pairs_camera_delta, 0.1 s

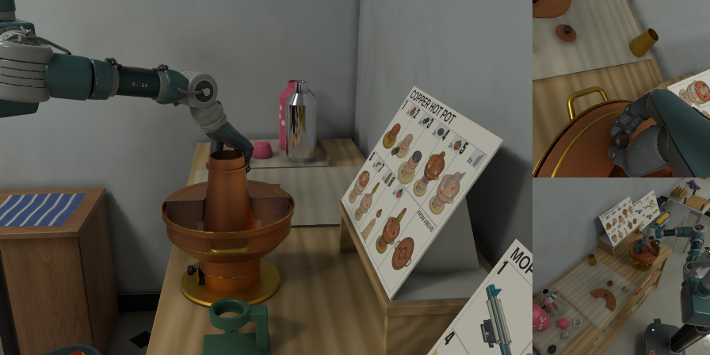R -85 8 1213, -8 98 20, 79 -6 62, 10, tips 15 32 124, 23 55 124, 6 58 125, -10 43 56, -22 42 51. Base. Camera 623, -1 -94 -34

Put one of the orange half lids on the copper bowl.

position x=+0 y=+4 z=+2 rotation rx=+0.0 ry=+0.0 rz=-0.1 grip=-9 thumb thumb_x=+0 thumb_y=+16 thumb_z=-5 index index_x=-1 index_y=-3 index_z=-1 middle middle_x=+0 middle_y=-9 middle_z=-4 ring ring_x=+0 ring_y=+0 ring_z=+0 little little_x=+1 little_y=-1 little_z=+1 | base forward=+0 left=+0 turn_left=+0.0
